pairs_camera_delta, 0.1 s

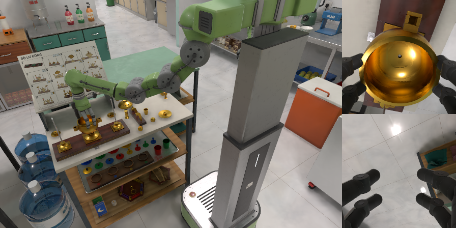R 504 -371 1556, 0 62 78, -99 10 -8, 45, tips 18 -31 147, 18 31 147, -18 30 147, -18 -31 147. L -452 34 1215, 1 80 60, 70 42 -57, 83, tips 19 51 147, 18 -48 147, -18 -47 147, -18 49 147. Base. Camera 901, -3 -79 -61

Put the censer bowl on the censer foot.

R: position x=+1 y=+0 z=+0 rotation rx=-0.1 ry=-0.1 rz=+0.1 grip=+1 thumb thumb_x=+0 thumb_y=+0 thumb_z=+0 index index_x=+0 index_y=+0 index_z=+0 middle middle_x=+0 middle_y=+0 middle_z=+0 ring ring_x=+0 ring_y=+0 ring_z=+0 | L: position x=+1 y=+3 z=+2 grip=-15 thumb thumb_x=-1 thumb_y=-18 thumb_z=-1 index index_x=+1 index_y=+30 index_z=-4 middle middle_x=+1 middle_y=+30 middle_z=-5 ring ring_x=+1 ring_y=-32 ring_z=-4 | base forward=+0 left=+0 turn_left=+0.0
